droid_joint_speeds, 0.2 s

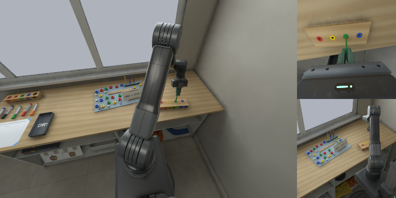R joints 33 55 73 -8 67 -22, 454 -364 128, -28 3 -96, -11 -99 0, 7. Torso joints 485. Base. Head -11 49. Camera -92 -17 764, 64 -13 -75, -20 -98 0

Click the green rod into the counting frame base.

[0.00, 0.04, 0.00, 0.00, -0.02, 0.00, 1.00, 0.000, 0.000, 0.000, 0.00, 0.00, 0.00]
